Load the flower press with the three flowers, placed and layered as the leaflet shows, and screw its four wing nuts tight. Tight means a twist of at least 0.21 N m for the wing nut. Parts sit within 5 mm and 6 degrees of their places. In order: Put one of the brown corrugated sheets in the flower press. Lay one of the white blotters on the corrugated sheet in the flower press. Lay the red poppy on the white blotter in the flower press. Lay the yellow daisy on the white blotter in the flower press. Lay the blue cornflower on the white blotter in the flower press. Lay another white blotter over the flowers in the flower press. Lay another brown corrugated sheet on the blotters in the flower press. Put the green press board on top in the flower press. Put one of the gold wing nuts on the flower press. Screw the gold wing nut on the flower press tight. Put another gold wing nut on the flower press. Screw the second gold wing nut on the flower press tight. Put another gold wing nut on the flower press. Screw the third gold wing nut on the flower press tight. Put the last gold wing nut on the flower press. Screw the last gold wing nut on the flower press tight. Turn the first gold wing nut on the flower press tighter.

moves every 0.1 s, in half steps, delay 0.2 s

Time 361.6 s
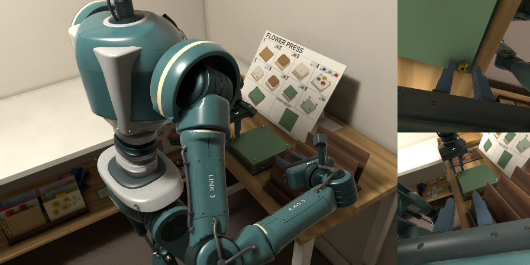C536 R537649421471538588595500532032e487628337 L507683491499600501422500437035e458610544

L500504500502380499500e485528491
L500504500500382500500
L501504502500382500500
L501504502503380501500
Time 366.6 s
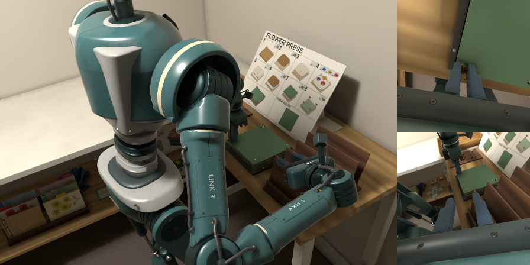C536 R537649421471538588595500532032e487628337 L507685492499600501539501408012e451622540

L499500498498618501500
L499500498498620501500
L498500497498620501500
L498500497498620501500
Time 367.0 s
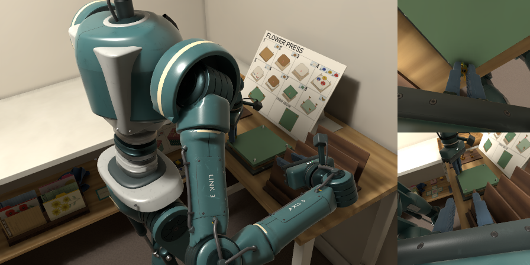C536 R537649421471538588595500532032e487628337 L507685492499600501453501412012e455615543

L498500497498620501500e520464506
L498500497498604501527
L498500497498520501500
L498500497500432500500
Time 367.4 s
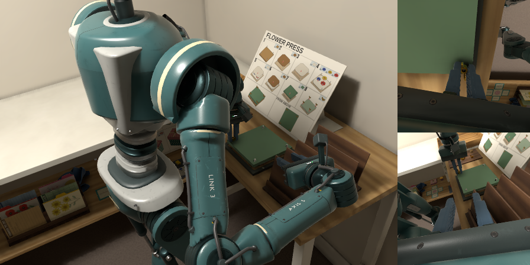C536 R537649421471538588595500532032e487628337 L507685492499600501402500480012e459607544

L501500502500388500500
L502500503500380500500
L501500502502380499500
L501500502502380499500
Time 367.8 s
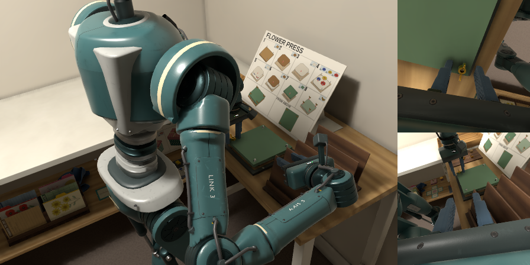C536 R537649421471538588595500532032e487629337 L507685491499600500422499438039e458610544

L501500502502380499500
L501500502501378502500
L500500500501380502500
L500500500502382499500
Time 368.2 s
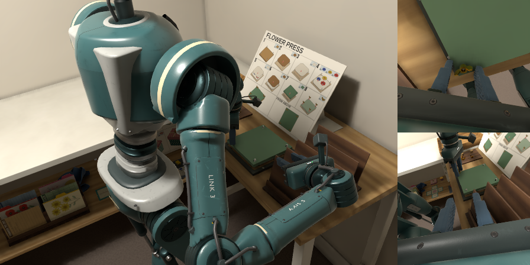C536 R537649421471538588595500532032e487629337 L507685491499600501501501400039e454617542

L500500500502382499500
L500500500502382499462
L500500500502382499500
L500500500500398500500
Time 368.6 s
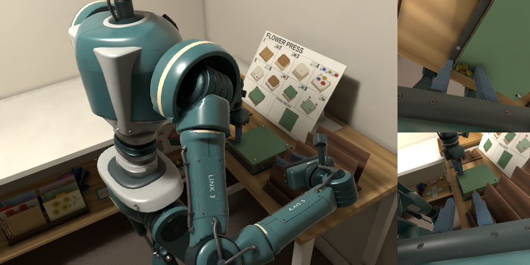C536 R537649421471538588595500532032e487629337 L507685491499600501579501438039e450624539

L500500500500480500500
L498500501501568502500
L500500500500612500500
L502500499498622501500
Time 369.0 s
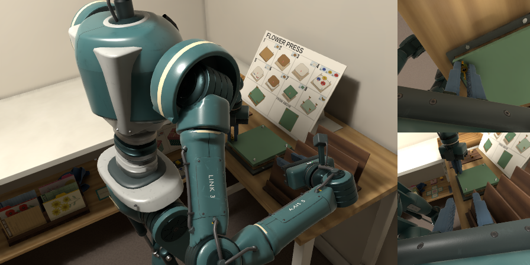C536 R537649421471538588595500532032e487629337 L507685491499600501596501473012e447629536

L502500499498620501500
L502500499497620499500
L502500499497618499500
L501500497499618498500e522460512
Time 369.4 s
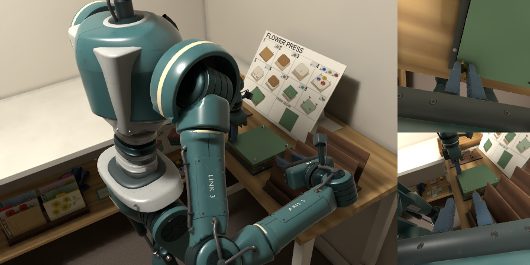C536 R537649421471538588595500532032e487629337 L507685492499600501539502408012e452622540

L501500497499620498500
L501500497498620501500
L500500496498620501500
L500500496498620501500
